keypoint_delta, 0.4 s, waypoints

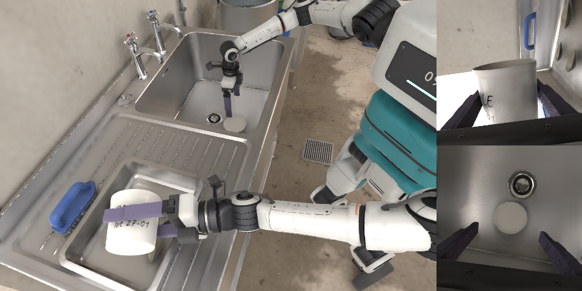R -5 837 884, 1 100 -1, 28 1 96, 128. L -242 529 216, -100 9 -3, 9 100 2, 95. Camera 982, -7 79 61, 100 8 0

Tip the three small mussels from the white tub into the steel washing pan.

R504401484500494491463504499 L500519502501489465500512534
